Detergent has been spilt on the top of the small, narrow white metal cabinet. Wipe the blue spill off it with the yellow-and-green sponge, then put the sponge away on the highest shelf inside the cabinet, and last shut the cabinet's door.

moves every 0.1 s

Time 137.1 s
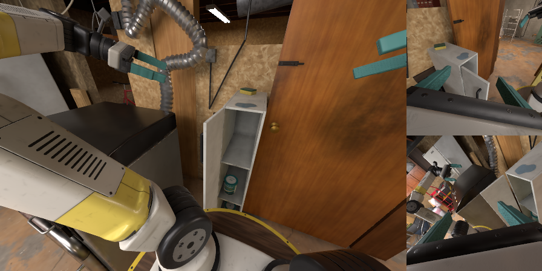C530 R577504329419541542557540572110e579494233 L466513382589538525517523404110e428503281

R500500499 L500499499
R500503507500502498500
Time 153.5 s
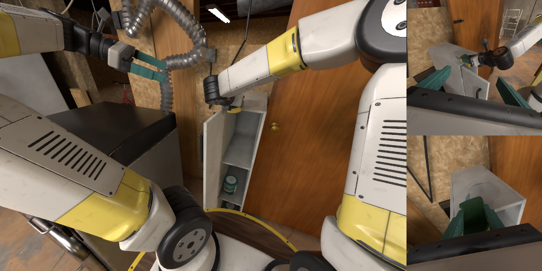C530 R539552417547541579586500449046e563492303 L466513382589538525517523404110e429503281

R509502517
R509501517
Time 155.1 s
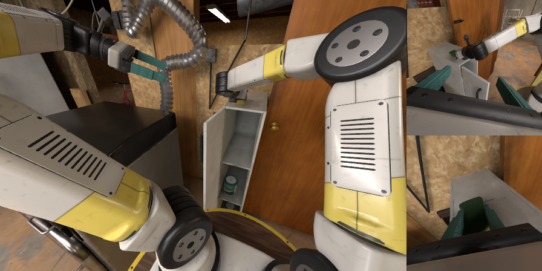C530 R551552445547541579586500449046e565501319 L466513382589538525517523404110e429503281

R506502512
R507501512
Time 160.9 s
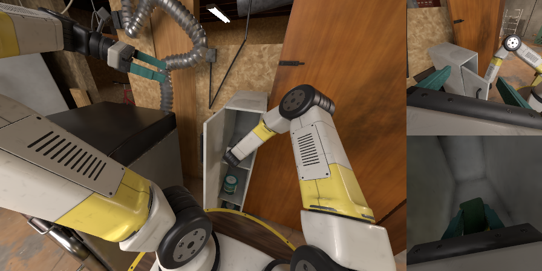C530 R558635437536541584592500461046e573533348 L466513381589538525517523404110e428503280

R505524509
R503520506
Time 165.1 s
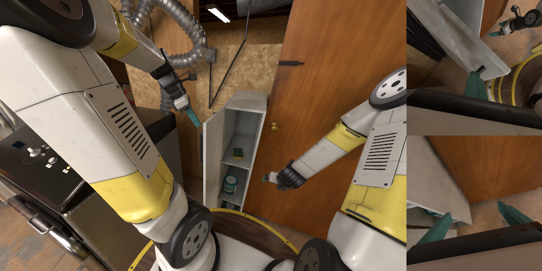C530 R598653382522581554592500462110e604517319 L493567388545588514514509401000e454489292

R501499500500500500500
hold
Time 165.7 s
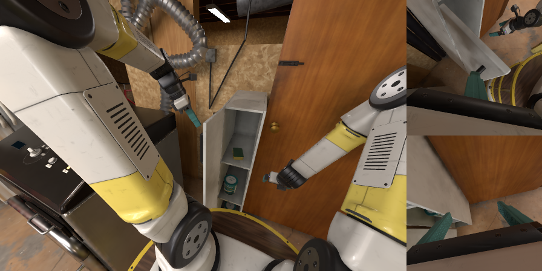C530 R598653382522581554592500462110e604517319 L493567388545588514514509401000e454490292

L500499498
hold
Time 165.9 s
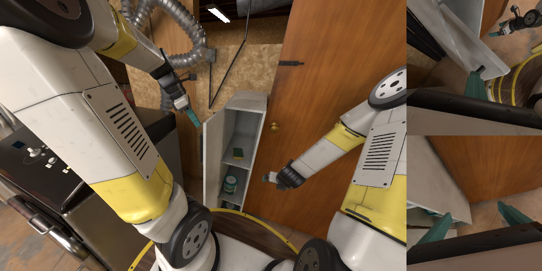C530 R598653382522581554592500462110e604517319 L493567388545588514514509401000e454490292

hold
L508499494
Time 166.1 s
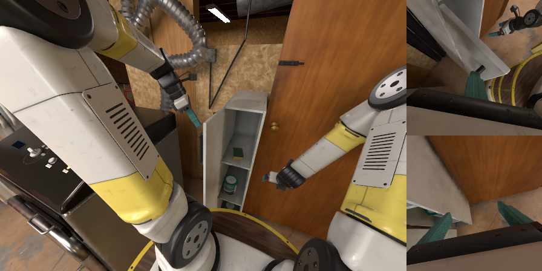C530 R598653382522581554592500462110e604517319 L493567388545588514514509401000e454490292

L516499490
L521499488
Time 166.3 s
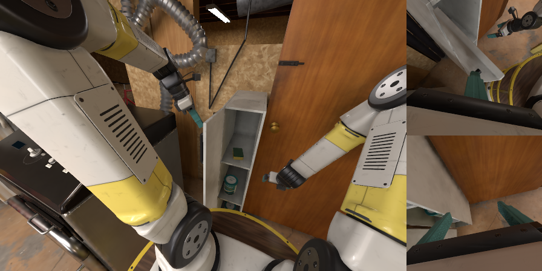C530 R598653382522581554592500462110e604517319 L498567385545588514514509401000e453490290

L525500487
L531500486
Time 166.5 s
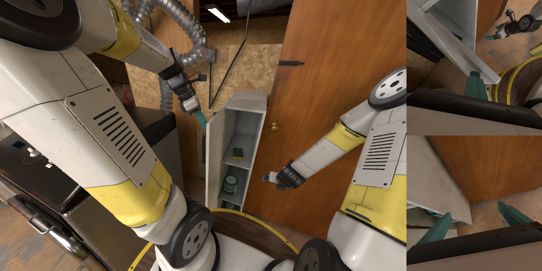C530 R598653382522581554592500462110e604517319 L504567383545588514514509401000e452490289

L536499486500499501500
L541499488
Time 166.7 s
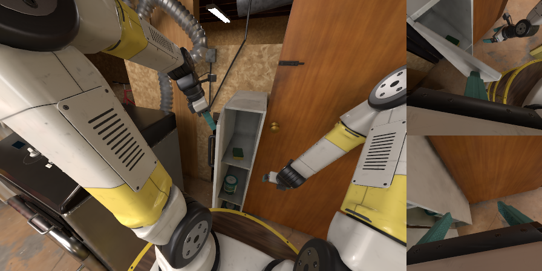C530 R598653382522581554592500462110e604517319 L512567380544589515515509402000e453490288

L545500491500499501500e508497511
L548500497500499502500
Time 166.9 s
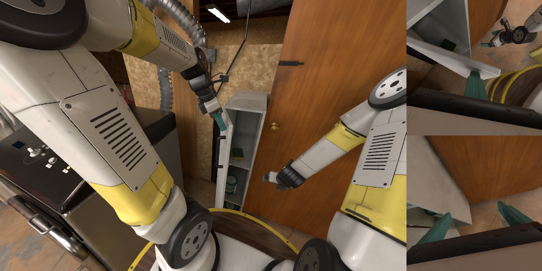C530 R598653382522581554592500462110e604517319 L522567379542589515516509402000e454489290

L548499503
L546499509500500501500
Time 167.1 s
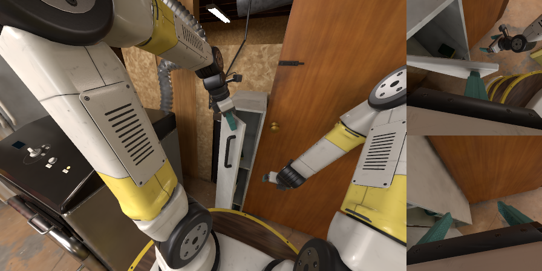C530 R598653382522581554592500462110e604517319 L533567380541590515516509402000e459488295

L544499514500499501500
L542499519500499501500
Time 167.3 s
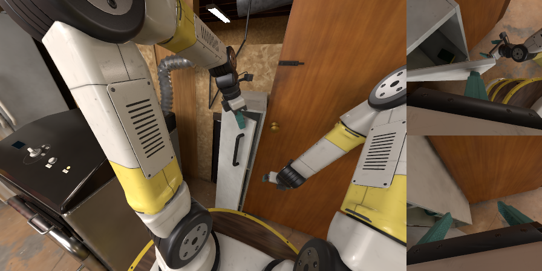C530 R598653382522581554592500462110e604517319 L540567383540590515516509402000e465487301

L538499523
L531499524500500501500
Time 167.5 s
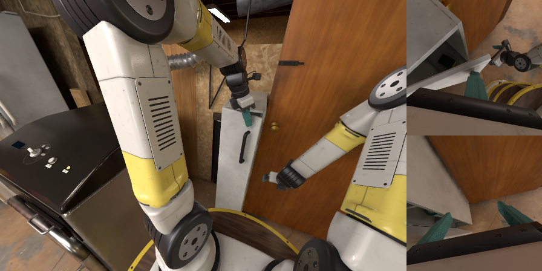C530 R598653382522581554592500462110e604517319 L550567390539591515517509402000e472486307

L524499522
L517500519501499500500
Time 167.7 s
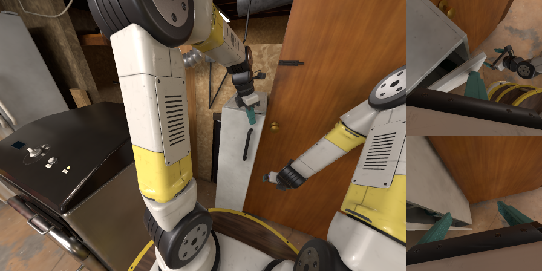C530 R598653382522581554592500462110e604517319 L555567394538591515516509402000e478487313

L512500515501499500500
L508499512
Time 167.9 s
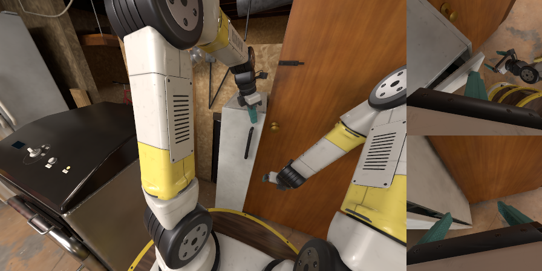C530 R598653382522581554592500462110e604517319 L558567398538591515517509402000e482487316

L505499509
L504499508
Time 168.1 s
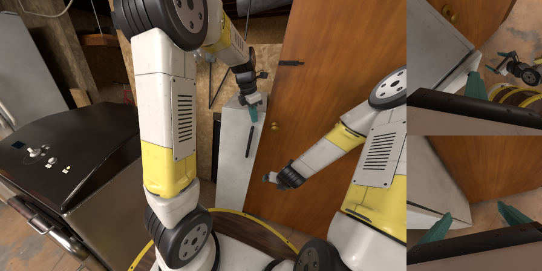C530 R598653382522581554592500462110e604517319 L559567399538591515517509402000e483488318

L503499507
hold
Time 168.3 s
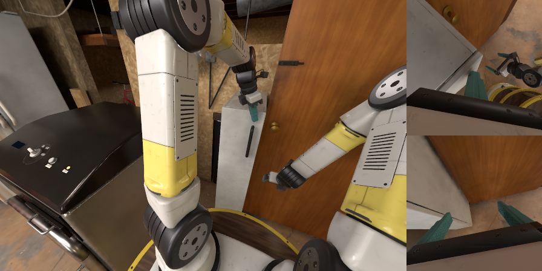C530 R598653382522581554592500462110e604517319 L560567401538591515517509402000e485488319

L501500501
hold
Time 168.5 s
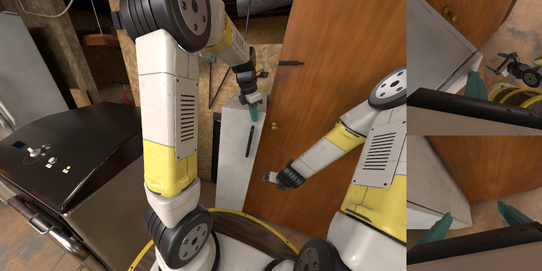C530 R598653382522581554592500462110e604517319 L560567401538591515517509402000e485488319

hold
L493495492
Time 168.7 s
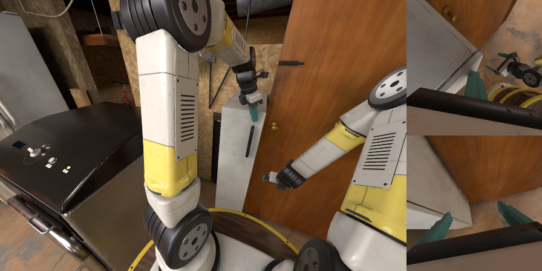C530 R598653382522581554592500462110e604517319 L560567401538591515517509402000e485488319

L483490482501499500521
L471485474
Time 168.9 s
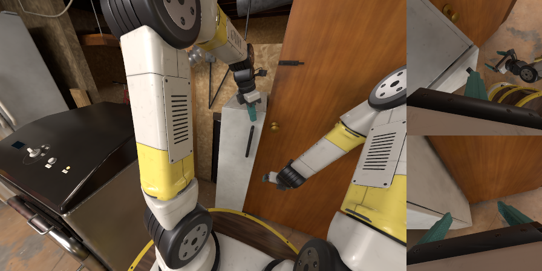C530 R598653382522581554592501462110e603517319 L555564396538591516518510402000e481487315

L463481472500500500540
L457481475500501499540
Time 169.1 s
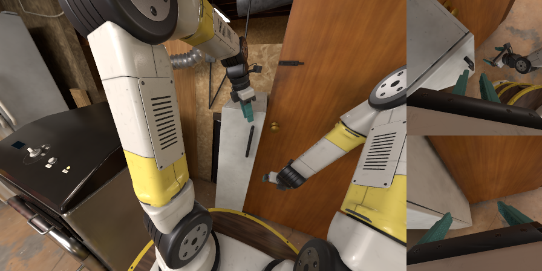C530 R598653382522581554592501462110e604517319 L546560390538591516518510402038e473486308

L455483479500501499540
L457484482499501499540
